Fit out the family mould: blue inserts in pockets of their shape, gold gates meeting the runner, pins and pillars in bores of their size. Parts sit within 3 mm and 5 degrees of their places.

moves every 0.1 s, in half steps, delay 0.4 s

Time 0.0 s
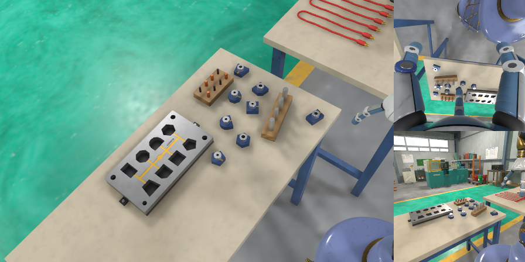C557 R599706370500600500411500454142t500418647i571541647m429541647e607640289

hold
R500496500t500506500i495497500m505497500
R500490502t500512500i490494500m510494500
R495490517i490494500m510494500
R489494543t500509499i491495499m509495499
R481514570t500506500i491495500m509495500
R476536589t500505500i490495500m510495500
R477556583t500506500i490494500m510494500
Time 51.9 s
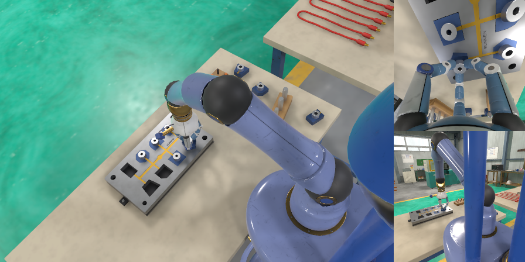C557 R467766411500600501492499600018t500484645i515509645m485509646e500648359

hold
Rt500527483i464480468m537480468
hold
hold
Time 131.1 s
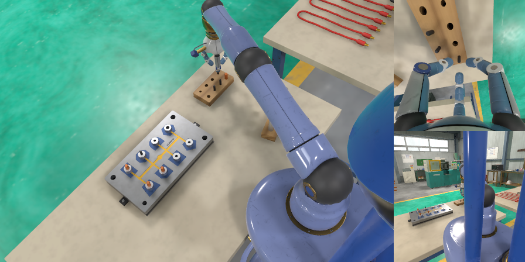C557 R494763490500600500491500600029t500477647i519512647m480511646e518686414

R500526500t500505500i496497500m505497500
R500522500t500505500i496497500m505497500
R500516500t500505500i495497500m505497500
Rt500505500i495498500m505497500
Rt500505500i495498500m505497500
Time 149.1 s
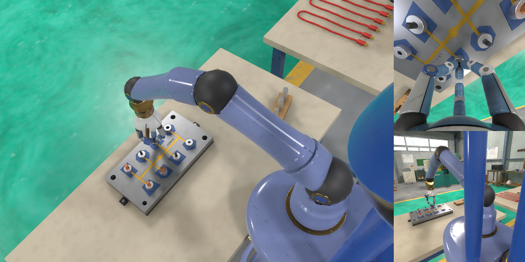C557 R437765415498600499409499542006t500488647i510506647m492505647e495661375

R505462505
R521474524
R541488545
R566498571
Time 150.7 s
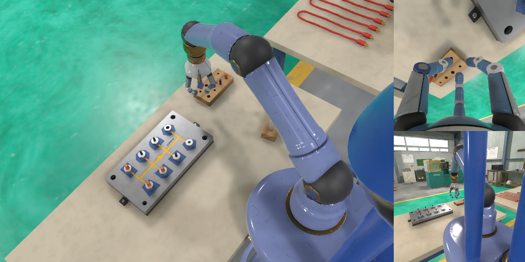C557 R481757461499600499409499542030t500477647i520512647m480512647e516659397

hold
R500502500
hold
hold
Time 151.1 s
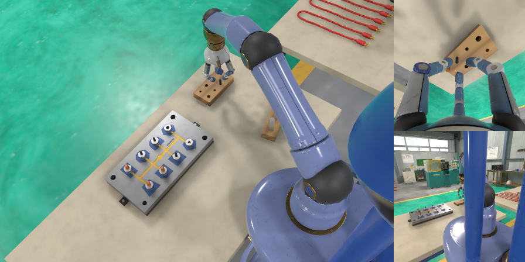C557 R496762476500600499409500542030t500477647i520512647m480512647e522666406

hold
hold
R500508500t500505500i495497500m505497500
R500518500
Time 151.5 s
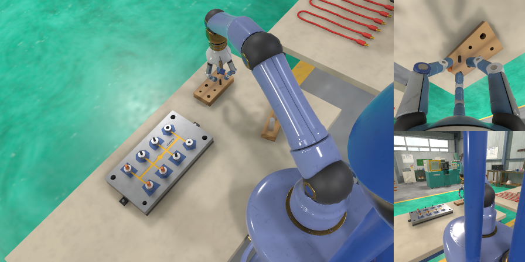C557 R496763477500600500409500542030t500477647i520512647m480512647e522667407

R500526500t500505500i495497500m505497500
R500526498t500505500i495497500m506497500
R500520500t500505500i495497500m505497500
R500514500t500505500i495497500m506497500
Rt500505500i495497500m506497500
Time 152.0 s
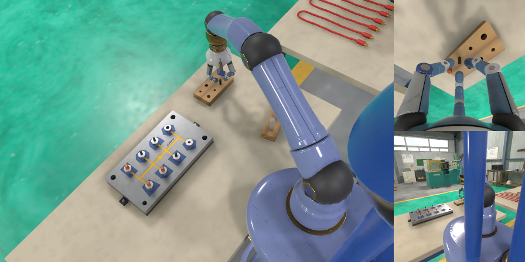C557 R496765477500600500409500542022t500481647i517509647m483509647e522668407

Rt500505500i495497500m506497500
Rt500505500i495497499m506496499
R500498500t500502499i497498498m503498498
R500492500t500506496i491495494m509494494
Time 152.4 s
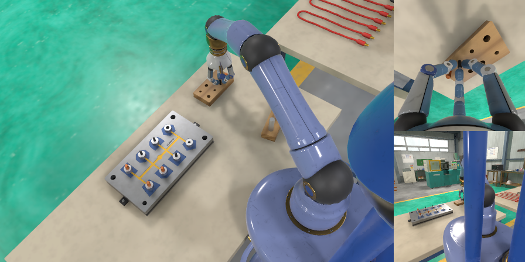C557 R496769477500600500409500542010t500487647i511506647m489506647e522670409

R500478500t500511493i485492490m515491489
R500450498t500513492i483490488m518490487
R497428491t500513493i483491489m517490488
R489428470500498500500e496454465
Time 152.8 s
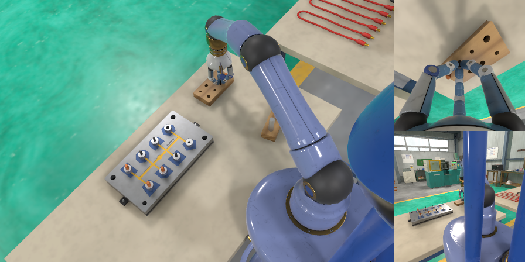C557 R496769477500600500409500542005t500489647i509505648m492505648e522670409

R477444444500494500500m516491489
R460468410498490498500
R449486387498486498500
R443498373498484500500
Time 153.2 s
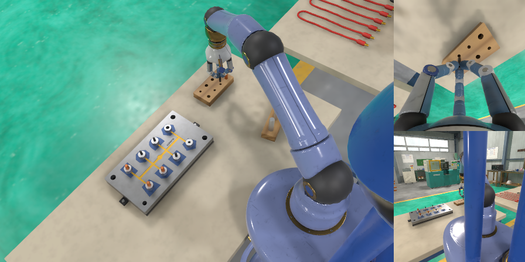C557 R496758476500600500409499542002t500490646i508505646m493504647e523665406

R444500369498484500500
R444500369498486500500
R442500369498486500500
R443504373498486500500
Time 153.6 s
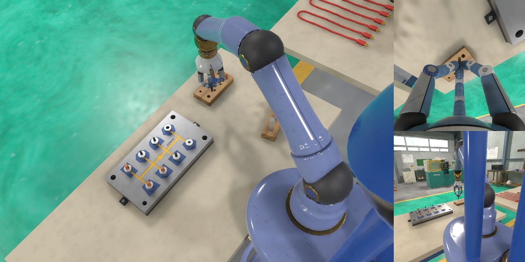C557 R487752456500600501406500534002t500490646i508505646m493504647e520653393

R450506383498486500500
R463506413500490500500
R477506444500494500500
R488506474498496500500
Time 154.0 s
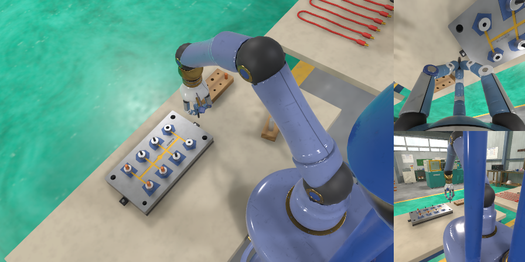C557 R474753428500600500403499524002t500490646i508505646m493504647e518644379

hold
hold
Ri484490489m516490489
R500500500
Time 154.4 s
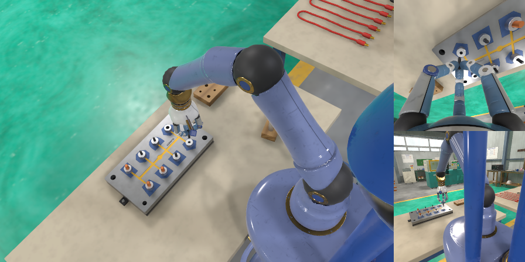C557 R467754412500600501402500517002t500490646i508505646m493504647e516640370

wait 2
R500506498
R498512498
R498514498
R500512500
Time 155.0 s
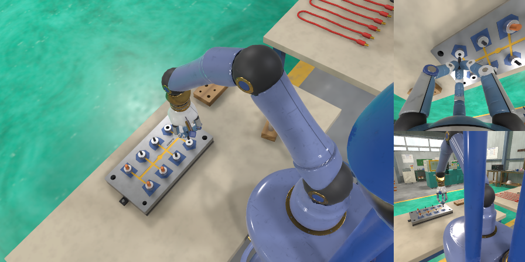C557 R467754412500600500401500517002t500490646i508504646m493504647e515641370

R500510500
R500508500
R500508498
R500508498
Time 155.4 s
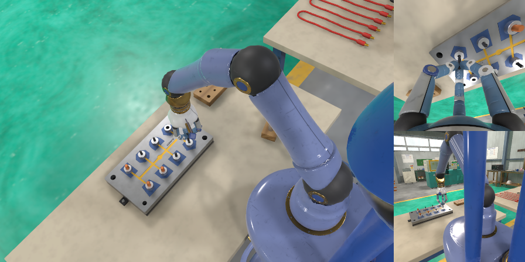C557 R467757411500600500401500517002t500490646i508504646m493504647e515642371

R500506500
R500504500
R500502500
hold
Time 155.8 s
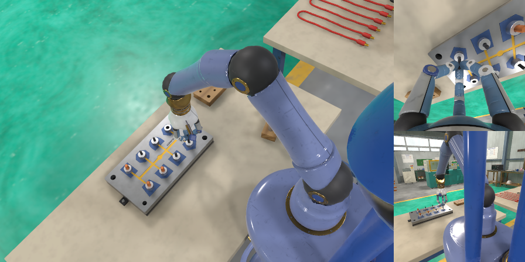C557 R467759411500600500401500517002t500490646i508504646m493504647e514642372

hold
R500506500
R500512500
R500516500
R502518500
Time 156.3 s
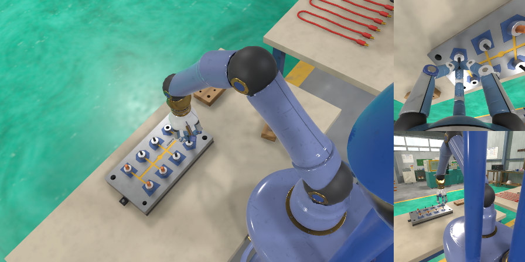C557 R467760411500600500401500517002t500490646i508504646m493504647e513643372

R500518500
R500514500
R500510500
R500506500i485490490m516491489
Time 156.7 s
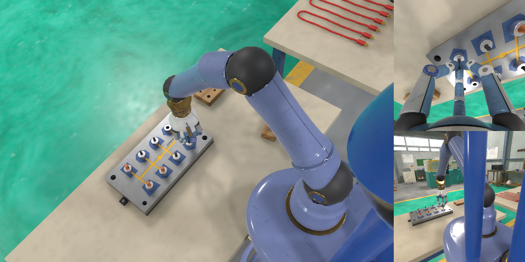C557 R466762411500600500401500517002t500490646i508504646m493504647e512644373

hold
hold
R500502500t500510495i488492493m512493493
Rt500503499i496497498m504498498
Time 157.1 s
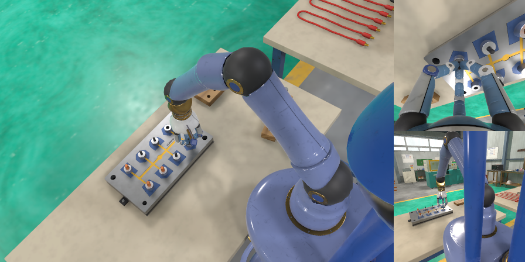C557 R467765411500600500401500517002t500490646i508504646m493504647e511645374

Rt500499500i501500500m499500500
Rt500499500i501501500m499501500
R500498500t500498500i502501500m499501500
R500494500t500498500m498501500
R502486500t500494499i505503499m494503499
R503474507t500489500i509506500m489506500
R514456527t500489500i510506500m489507500
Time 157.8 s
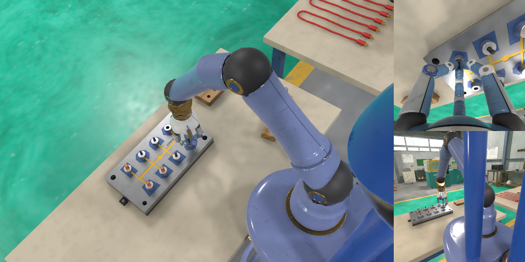C557 R466765411500600500401500517006t500488647i510505647m491505647e511645374

R524442552
R539452583
R550474605i502501500m498501500
R556492618
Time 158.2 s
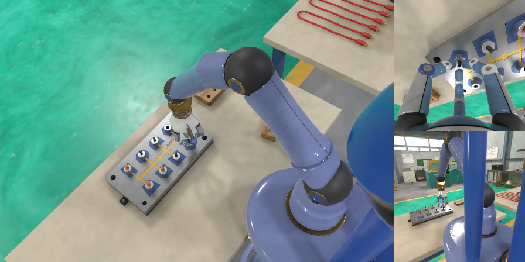C557 R467763412500600500401500517016t500483646i514508646m487508646e512644373

R558498621
R558500621
R558500619
R558504621
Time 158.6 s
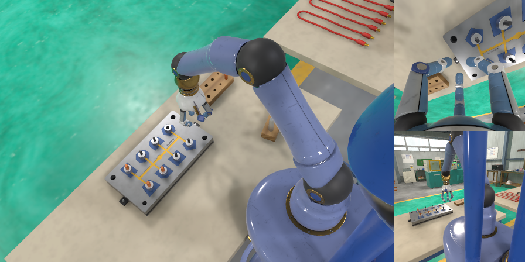C557 R474753427500600500401500517033t500475646i521512647m479513647e518643378

R556510620
R554522616
R552532608
R538538581
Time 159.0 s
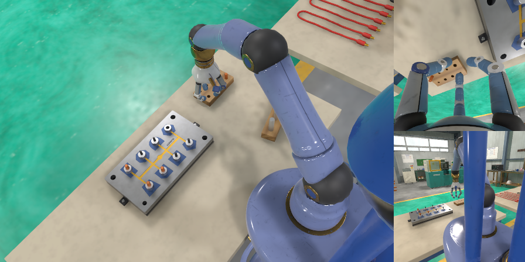C557 R487753453500600499401500517033t500475646i521512647m479513647e522650391

R522538550
R510526524
R503514509
hold
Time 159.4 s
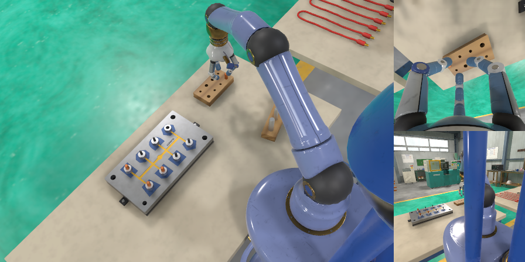C557 R499757477500600499401500517034t500475646i521512647m479513647e526664407

hold
hold
hold
hold
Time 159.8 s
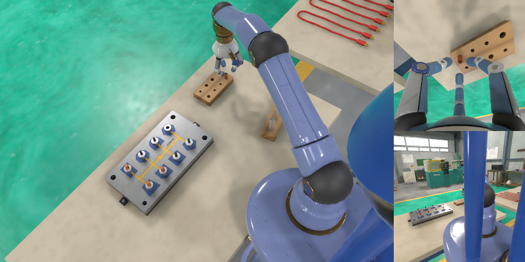C557 R503763484500600499401500517034t500475646i521512647m478513647e527672412

R500508498t500505500i496498500m505497500
R500518498
R500524498i496498500
R500524500t500505500i496498500m505497500
R500520500t500505500i496498500m505497500
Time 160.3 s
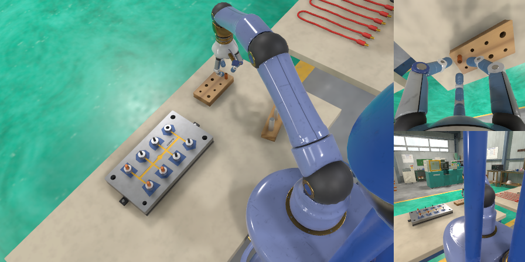C557 R502763484500600500401500517033t500475646i521512647m479513647e527672412

R500514500i496497500m505497500
Rt500505500i496497500m505497500
Rt500505500i495497500m505497500
Rt500505500i495498500m505497500
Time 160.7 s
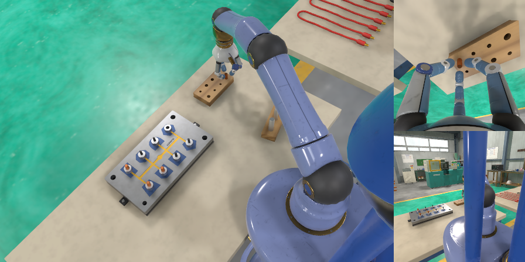C557 R502768484500600500401500517021t500482646i517510647m484509647e527674413

Rt500505500i495498500m505497499
R500490500t500503498i495497497m505497496
R500478500t500508495i488493492m512492492e495490493
R500450500t500513492i482489487m519489487
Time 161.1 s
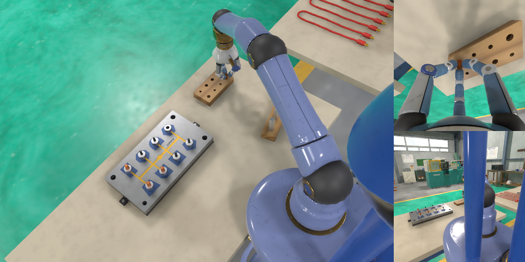C557 R502769484500600500401500517010t500487647i512507647m489506647e527675413

R500428498t500515492i481489487m519489487
R495430491t500514492i482490488
R483446481500498500500
R456468457500494500500
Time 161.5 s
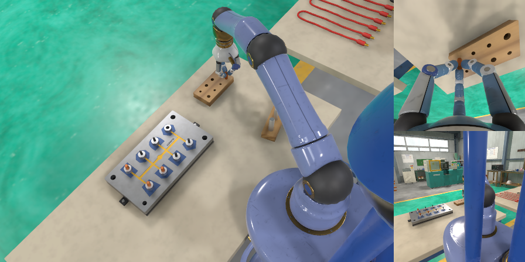C557 R502766484500600500401500517007t500489646i511506646m490505647e526674412

R430486430500490500500
R413496409498488500500
R407500400498486500500
R405500398500486500500
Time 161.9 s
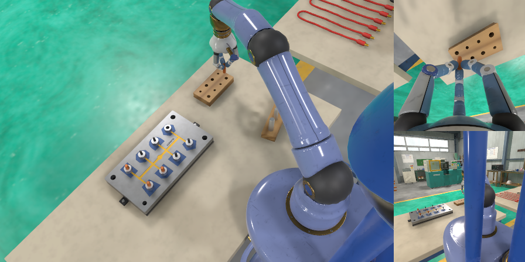C557 R500753481500600501401500516006t500489646i510506646m491505646e526666408

R403498397500486500500
R403500397498486500500
R403502399498488500500
R406504402498488500500
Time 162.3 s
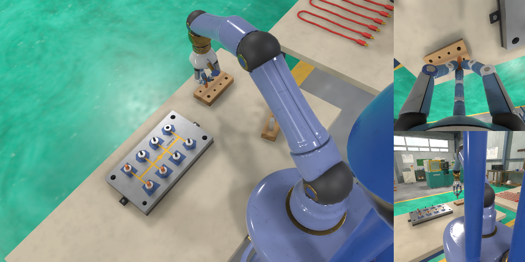C557 R481752462500600500400500507006t500489646i510506646m491505646e520658398

R413504409500488500500
R434506431500490500500
R459506455
R481506479498498502500
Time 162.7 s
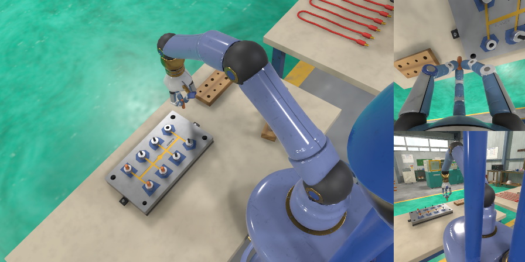C557 R460753441500600500400500497006t500489646i510506646m491505646e511654388

hold
hold
hold
hold
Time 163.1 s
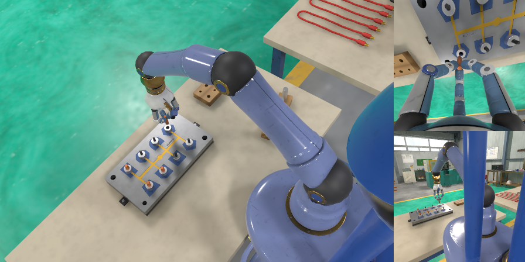C557 R448754428500600500400500492006t500489646i510506646m491505646e505655382

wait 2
R500504500
R502510500498500500500
R502514500
R502512500
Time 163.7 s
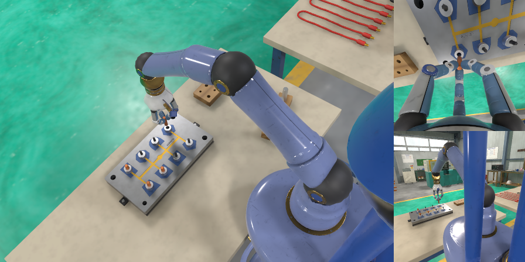C557 R447754428500600500400499491006t500489646i510506646m491505646e505655382

R500510500
R500508500
R500508500
R500506500
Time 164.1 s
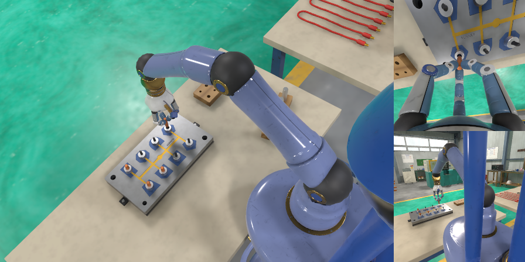C557 R448757428500600499400500491006t500489646i510506646m491505646e504656383

R500506500i483489488m519491487
R500506500
hold
hold
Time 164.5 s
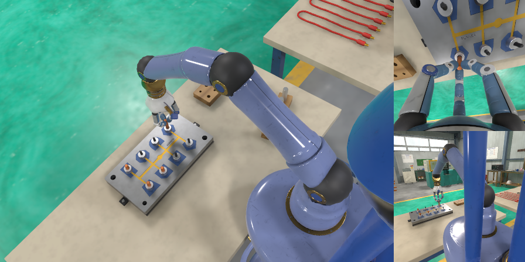C557 R448759428500600499400500491006t500489646i510506646m491505646e504657383

hold
R500504500
R500510500i482490488m518490488
R500516500
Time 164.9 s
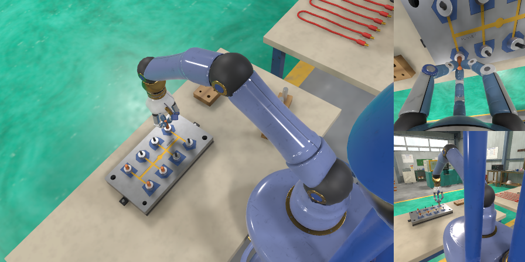C557 R448760428500600499400500491006t500489646i511505646m492505646e503658383

R500518500
R500518500
R500514500
R500510500
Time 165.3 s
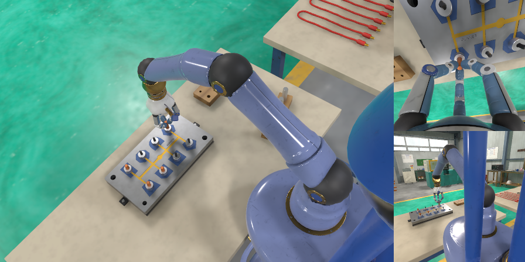C557 R448761428500600499400500491006t500489646i511505646m492506646e503658383

R500506500
hold
R500500500
hold
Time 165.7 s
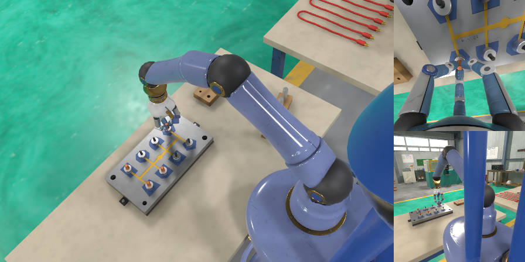C557 R448764428500600499400500491006t500489646i511505646m492505646e502660384

hold
R500502500t500507497i490495495m509495495
Rt500501500i499500500m501500500
Rt500499500i501500500m499500500
R500500500t500498500i501501500m499501500
R500498500t500498499i502501499m498501499
R500494500t500498499
R500486500t500491500i507505500m491505500
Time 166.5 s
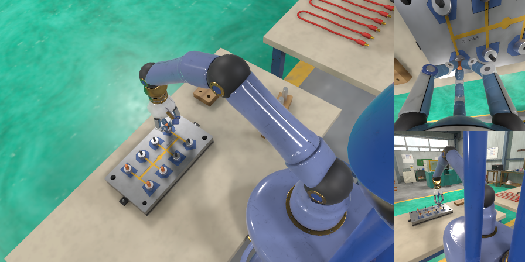C557 R448765428500600499400500491008t500488646i512506647m491506647e502660384

R502474500t500486501i511507501m487507501
R510454500
R527438498i506504500
R559444495e540446476
R594464495
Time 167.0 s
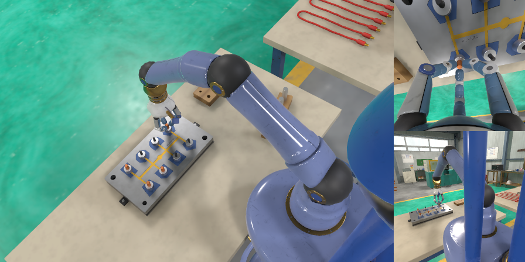C557 R448764428500600499400500491015t500484646i515508646m488508646e502660384

R618482495
R632494495
R637498494
R637500494
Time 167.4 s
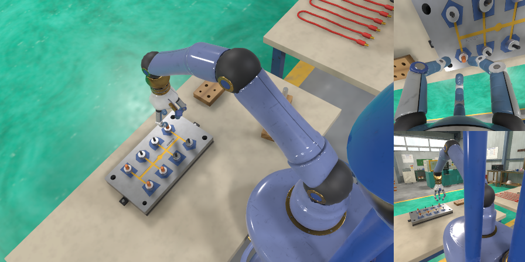C557 R454753427499600499400499491039t500472647i524514647m477514647e508651381

R637500494500500498500
R637500494
R637500492
R635502493
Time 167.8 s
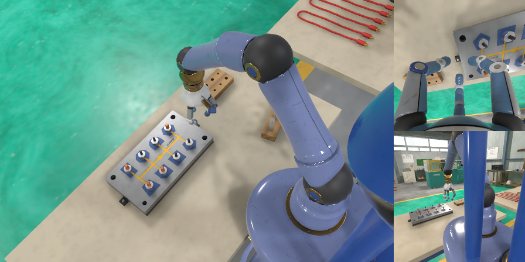C557 R480751426499600499400499491039t500472647i524514646m476514647e523639376

R632504495
R623506493
R592508494
R559508497
